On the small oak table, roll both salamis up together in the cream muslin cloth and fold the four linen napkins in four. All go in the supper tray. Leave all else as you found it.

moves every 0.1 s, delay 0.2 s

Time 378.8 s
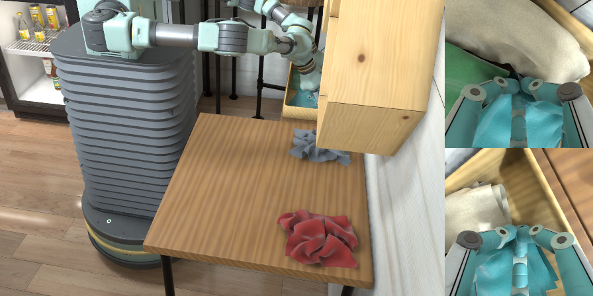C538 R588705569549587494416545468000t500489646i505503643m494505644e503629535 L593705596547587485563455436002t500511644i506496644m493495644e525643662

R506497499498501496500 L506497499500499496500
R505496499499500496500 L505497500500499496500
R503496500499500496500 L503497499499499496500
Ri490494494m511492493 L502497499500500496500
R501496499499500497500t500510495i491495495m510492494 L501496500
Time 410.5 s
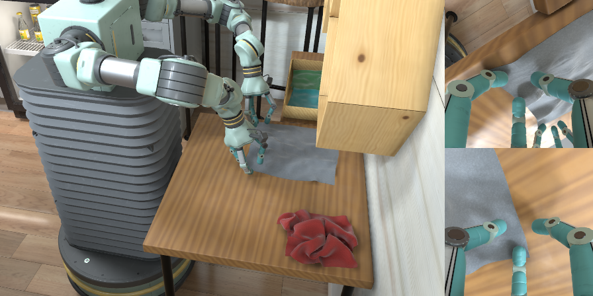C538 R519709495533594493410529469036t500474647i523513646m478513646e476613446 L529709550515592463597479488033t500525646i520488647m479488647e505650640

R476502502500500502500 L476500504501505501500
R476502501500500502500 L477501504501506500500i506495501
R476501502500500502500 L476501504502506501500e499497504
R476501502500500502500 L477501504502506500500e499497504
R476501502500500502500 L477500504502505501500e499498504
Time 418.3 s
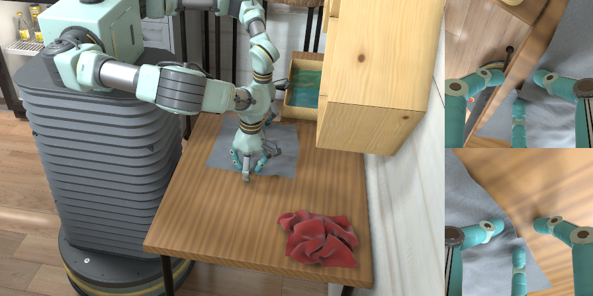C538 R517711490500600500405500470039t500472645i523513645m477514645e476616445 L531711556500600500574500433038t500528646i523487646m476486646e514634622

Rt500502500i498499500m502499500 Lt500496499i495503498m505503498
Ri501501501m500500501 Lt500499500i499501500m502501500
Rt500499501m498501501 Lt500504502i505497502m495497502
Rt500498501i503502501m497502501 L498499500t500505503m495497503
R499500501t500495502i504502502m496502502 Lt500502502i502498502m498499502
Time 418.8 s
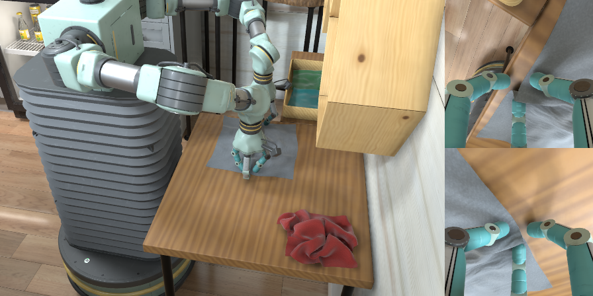C538 R517711490500600500405500470025t500478644i517510644m484510644e476616445 L531711556500600500574500433028t500524645i518490644m482489644e514634622

Rt500499501i499499501m501500501 L499500499t500499500i497502500m502501500
R499500502t500503499i494496498m506497498 Lt500495498i491505497m508505497
Rt500505499i492495497m507496498 L499501499t500493497i490506496m510506496
Lm507504497
Rt500501501i498499500m501499500 Lt500498500i498501500m502501500
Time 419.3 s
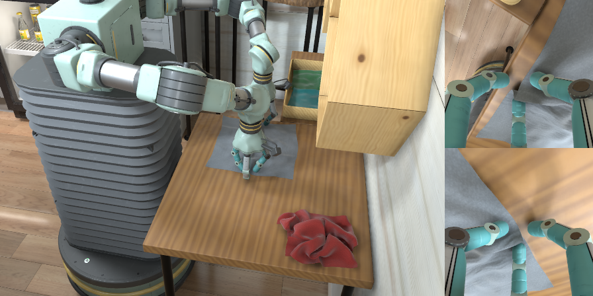C538 R517711490500600500405500470023t500478645i517509645m485509644e476616445 L531711556500600500574500433026t500523645i517490645m483490645e514634622

Rt500502500i497499500m502498500 Lt500498500i498501500m502501500
Ri499499500m501499500 L499498499t500498500i498501500m502501500
R499500501t500503499i497498499m503498499 Lt500497500i497502499m504502499
Rt500503500i497498499m504498499 L499499498t500497500i497502499
Li497502499m503502499
R499499501m502499500 Lt500498500i498501500m501501500
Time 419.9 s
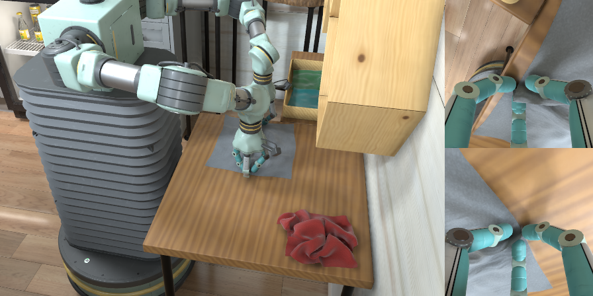C538 R517711491500600500405500470013t500483644i511506643m489506643e476616445 L531711556500600500574500433012t500517644i511494643m489493643e514634622

Rt500500501i500500501m499500501 Lt500500501i501499501m499500501
R499499501t500502500i498499500m501499500 Lt500498500i499501500m501501500
Rm502499500 L499499499i498501500m502501500
Rt500502500i497498499m503498499 Lt500497499i497502499m504502499
R500499502t500502500i497499499m503498499 L499499499t500497499i497502499
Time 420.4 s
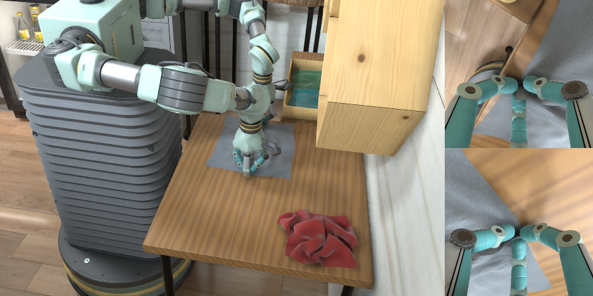C538 R517711491500600500405500470007t500486644i509505643m492505643e476616445 L531711555500600500574500433008t500515644i509495643m490495643e514634621

Rt500502500i497499499m503498499 Li496502499
Rt500502499i497499499 L499499499m504502499
R499499501t500502499m503499499 Lt500498500
R499499501i497498499 L499499499
R499499501 L499499499t500497499i495502498m505502498
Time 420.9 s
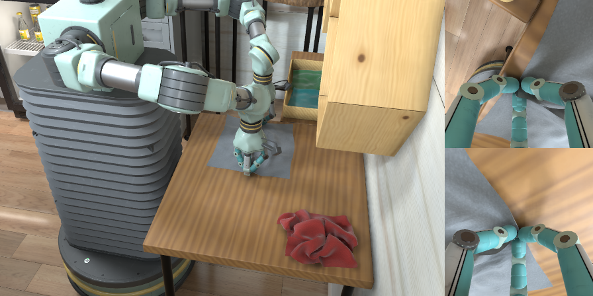C538 R517711491500600500405500470002t500488644i507504643m494503643e477617446 L531711555500600500574500433005t500512644i508496644m491496643e514634621

R499499502m503498499 L498499499
L498499499t500497499
R499499502t500503500 L498499499
L499499499i494502497
R500499502 L499499498t500497499m506502497
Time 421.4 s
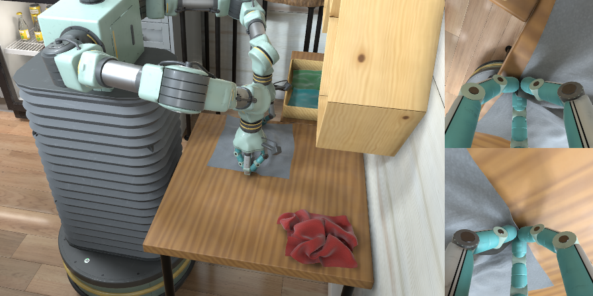C538 R517711492500600500405500470001t500488644i507504643m495503643e477617446 L530711554500600500574500433004t500511644i508497644m491496644e514634621

Rt500503499i496498498m503497498
Rt500503499m504497498
R499500500
Rt500503499i496497498
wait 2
Ri495497498
Rt500504499
L499500501
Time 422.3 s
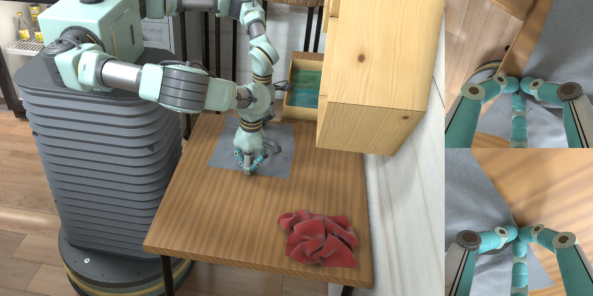C538 R518711492500600500405500470001t500490645i506504644m495504644e477617447 L530711554500600500574500433004t500511644i508497644m491495644e515634620

hold
Rt500504498i495496497m505496497
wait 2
R499499500t500508496i490494494m509493494 L499498501500499500500t500494497i490504495m510505495
R499497500500499500500t500509496i488493493m511492493 L499496501t500492496i488506493m512507493
R499494500 L499493501
R499490500t500510495i488493492 L499490500m513507493
R498484499 L499484499t500492496
R497478498m511492492 L499479497i490503494
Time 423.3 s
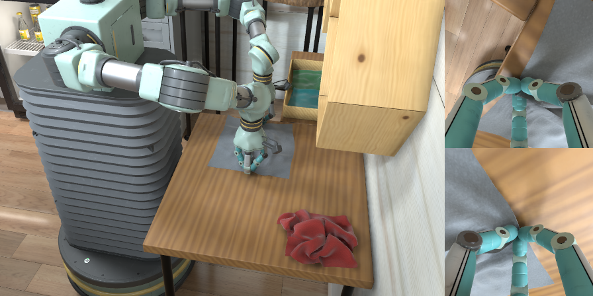C538 R518710492500600500405500469000t500490645i506504644m495504644e477616446 L530711554500600500574500433002t500510644i506499643m491496644e515634621

R495471497500501500500 L499471495500501500500t500492496
R494466496500502500500e492476496 L499466493500502500500
R493462494500503500500 L499462492500503500500
R492461493500504500500 L499461491500504500500i489503494
R491464493500504500500 L499464491500504500500
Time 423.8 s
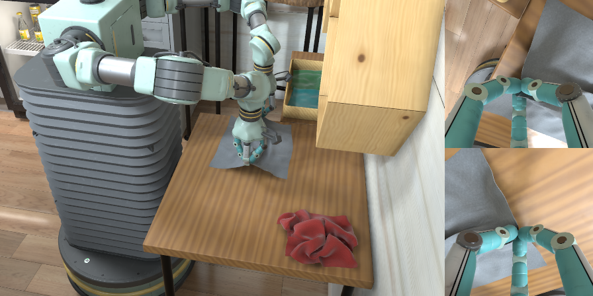C538 R517700491500600500405500470000t500490645i506504644m495504644e475610445 L531701552500600500574500432001t500509644i506500643m491496644e515629620

R491469493500505500500 L500469490500505500500
R490476493500505500500 L501476490501505500500m513507492
R489482494500506500500 L502481490501506499500
R488486495499508499500 L504486490501508498500
R486488496498510499500 L505487490501510498500
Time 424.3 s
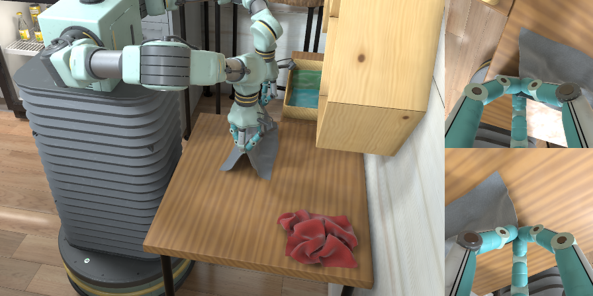C538 R513688488500600500403500476000t500490645i506504644m495504644e469601441 L531688548500600500569500428001t500509644i506500643m491496644e515620617

R484488497497511498500 L507488489501511497500
R484489498497512498500 L507489489501511497500
R488492499497509499500 L505492491500509497500
hold
hold
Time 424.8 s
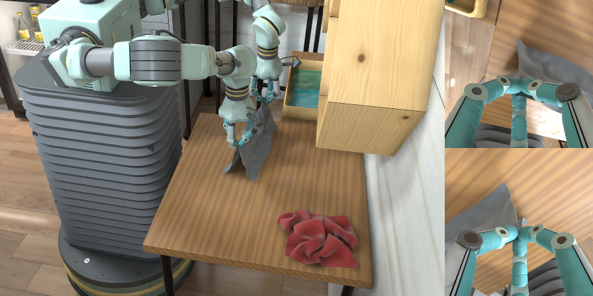C538 R508683487502600497401502490000t500490645i506504644m495504644e465597439 L534683544504600501558499419000t500509644i506500643m491496644e515615612

R499499501500500500500 L500499501
hold
hold
hold
hold
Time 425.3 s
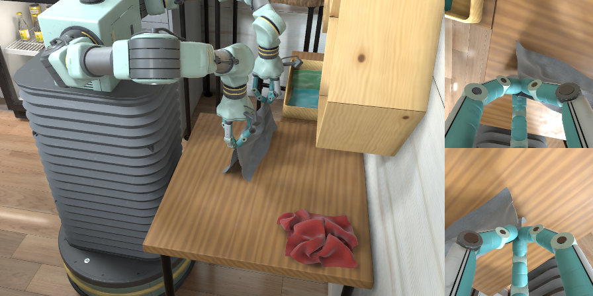C538 R507683487502600496400502493000t500490645i506504644m495504644e465596439 L534683543505600501556498417000t500509644i506499643m491496644e515614611

R499498502
hold
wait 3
R493496500498505499500 L502496495500505498500
R487494500497510498500 L506494490500510496500
R482492501496514497500 L509492485501514495500
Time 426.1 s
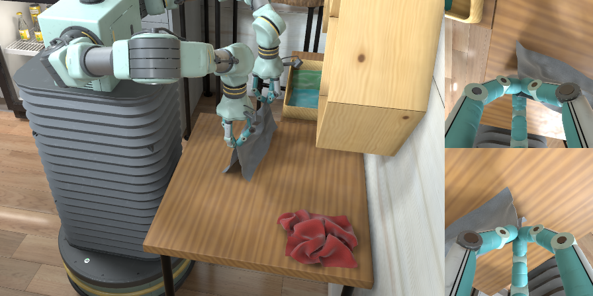C538 R507683487502600496400502493000t500490645i506504644m495504644e465596439 L534683543505600501556498417000t500509644i506499643m491496644e515614611

R481492502495516497500 L510492484500515494500
R481494503495516498500 L510493483500516494500
R482495504495516498500 L510494483499516494500
R483496504495516499500 L509496482499516495500
R483496504496516498500 L508496482499516495500
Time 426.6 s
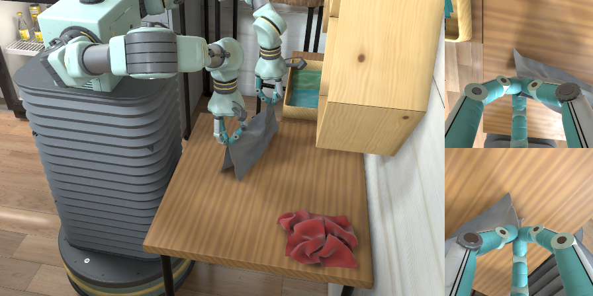C538 R501680487504599490401505510000t500490645i506504644m495504644e464593439 L538681538511599500541495409000t500509644i506499643m491496644e515612606

R483498505496516499500i488493492 L507497481499516496500
R484498505496516499500 L507498480498516496500
R484499506496516499500 L507499478498517497500
R485500506496517499500 L507500476497518497500
R484500507497518499500 L507500475497518497500
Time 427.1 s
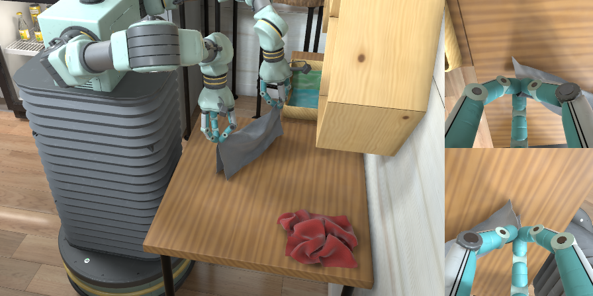C538 R494680489503599483406508532000t500490645i506504644m495504644e465591442 L542680530517599495519492402000t500509644i506499643m492496644e515612600

R485501508497519499500 L506500473497519497500
R486501509497519499500 L505500473497519497500
R487501510496519500500e511501514 L504501473497519497500
R489501510496518500500e511501514 L504501474497518497500
R490501510496517500500e511501514 L502502475497517497500
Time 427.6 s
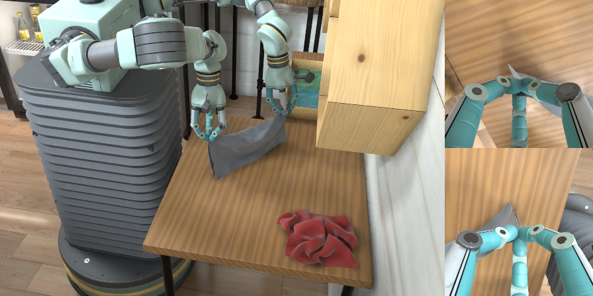C538 R489680491499598478417512554000t500490645i506504644m495504644e468591445 L545680519518598487492488401000t500509644i505499643m492496644e515614594

R491502510496515500500 L501501478497516498500
R492502509497514500500 L500502480497514498500
R493502509497511500500 L499502485496512499500
R494503509497509499500 L498503489496509499500
R495504511496507499500 L498504495496507499500
